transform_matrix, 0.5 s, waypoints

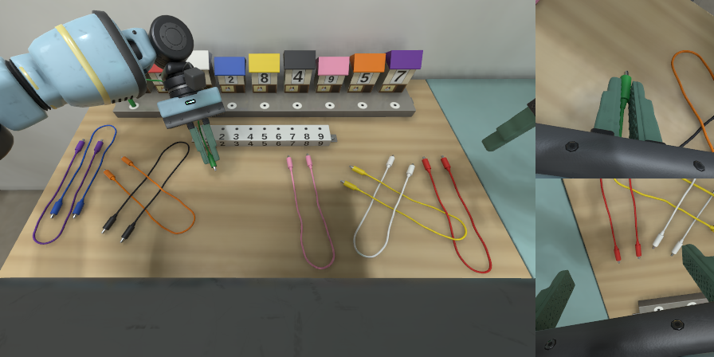R 428 -391 185, 8 1 -100, -7 100 1, 110. L 480 118 67, -65 -27 -71, -40 92 1, 10. Base. Head 0 60. Camera 212 0 445, 50 0 -87, 0 -100 0
right matrix: -0.994 -0.074 0.076 0.428 -0.073 0.997 0.011 -0.391 -0.077 0.006 -0.997 0.185; gripper: 0.110
left matrix: -0.648 -0.398 -0.649 0.480 -0.290 0.917 -0.273 0.118 0.704 0.011 -0.710 0.067; gripper: 0.010
base: 0.000 0.000 0.000
head: 0.001 1.052

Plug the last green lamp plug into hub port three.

left matrix: -0.952 -0.246 -0.181 0.517 -0.244 0.969 -0.037 0.103 0.185 0.009 -0.983 0.097; gripper: 0.000
head: -0.002 1.051
